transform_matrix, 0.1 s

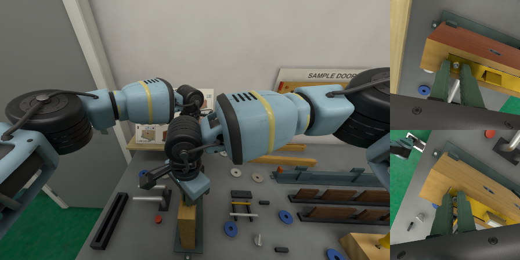R 346 32 1057, 0 0 -100, 74 68 0, 8. L 553 36 1057, 0 0 -100, -99 -11 0, 15. Base. Head 2 35. Camera 139 4 1429, 82 3 -57, 3 -100 0
right matrix: -0.677 0.736 -0.004 0.346 0.736 0.677 0.002 0.032 0.004 -0.002 -1.000 1.057; gripper: 0.008
left matrix: 0.107 -0.994 0.003 0.553 -0.994 -0.107 -0.001 0.036 0.001 -0.003 -1.000 1.057; gripper: 0.015
base: 0.000 0.000 0.000
head: 0.034 0.603

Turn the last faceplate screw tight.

right matrix: -0.210 0.978 -0.002 0.346 0.978 0.210 0.004 0.031 0.004 -0.002 -1.000 1.056; gripper: 0.000
left matrix: 0.590 -0.807 0.005 0.553 -0.807 -0.590 -0.008 0.032 0.009 0.000 -1.000 1.053
head: 0.034 0.602
